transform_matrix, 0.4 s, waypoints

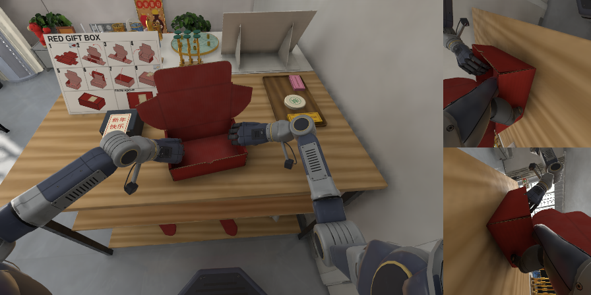R 575 -82 32, 57 35 -74, -24 94 25, 5, tips 15 37 123, 20 56 123, 4 58 124, -12 61 122, -26 64 110. L 527 156 29, 64 21 -74, -1 96 27, 4, tips 13 -39 123, 16 -59 124, 4 -57 124, -13 -55 120, -28 -57 108. Base. Head -3 52. Camera 108 -4 594, 61 -3 -79, -5 -100 0
right matrix: -0.781 -0.244 0.574 0.575 -0.035 0.936 0.350 -0.082 -0.623 0.253 -0.740 0.032; gripper: 0.005; thumb: 0.015 0.037 0.123; index: 0.020 0.056 0.123; middle: 0.004 0.058 0.124; ring: -0.012 0.061 0.122; little: -0.026 0.064 0.110
left matrix: -0.767 -0.007 0.642 0.527 0.171 0.962 0.214 0.156 -0.618 0.274 -0.736 0.029; gripper: 0.004; thumb: 0.013 -0.039 0.123; index: 0.016 -0.059 0.124; middle: 0.004 -0.057 0.124; ring: -0.013 -0.055 0.120; little: -0.028 -0.057 0.108
base: 0.000 0.000 0.000
head: -0.048 0.907

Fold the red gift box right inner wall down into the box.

right matrix: -0.766 -0.362 0.531 0.600 -0.120 0.893 0.435 -0.042 -0.631 0.269 -0.728 0.032; gripper: 0.000; thumb: 0.019 0.070 0.106; index: 0.020 0.044 0.118; middle: 0.004 0.051 0.120; ring: -0.012 0.055 0.120; little: -0.028 0.059 0.109
left matrix: -0.779 -0.122 0.615 0.518 0.078 0.954 0.288 0.186 -0.622 0.273 -0.734 0.027; gripper: 0.000; thumb: 0.010 -0.070 0.105; index: 0.020 -0.037 0.114; middle: 0.005 -0.054 0.123
